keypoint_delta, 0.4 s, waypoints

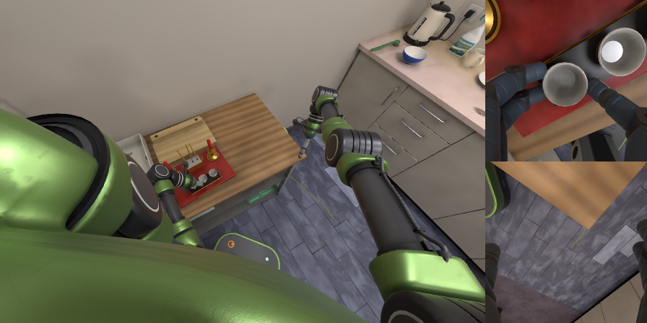R 296 741 496, 0 100 0, 35 0 94, 126, tips 0 -75 146, 12 74 147, -12 74 147. L -243 837 317, 0 97 24, 100 1 -4, 34, tips 0 26 145, 12 -26 146, -12 -24 146. Base. Camera 911, 0 88 47, 100 0 0

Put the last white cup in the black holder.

R500500500 L511465505513501500487501501t500506500i500494500m500493500 B500500500
